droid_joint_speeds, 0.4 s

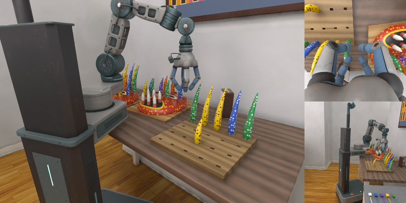R joints -5 89 13 103 0 64 -102, 263 -351 992, 0 0 -100, 95 31 0, 34, tips 0 -27 158, 27 0 157, 0 27 157, -26 0 157. Torso joints 588. Base. Camera -567 -506 1203, 88 34 -32, 35 -94 -3

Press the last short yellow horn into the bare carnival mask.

[0.44, 0.06, 0.29, -0.21, 0.01, -0.08, -0.55, 0.79, 0.000, 0.000, 0.000, 0.000, 0.000, 0.000, 0.000, 0.000, 0.000, 0.000, 0.000, 0.000, 0.000, 0.000, 0.000, 0.000]
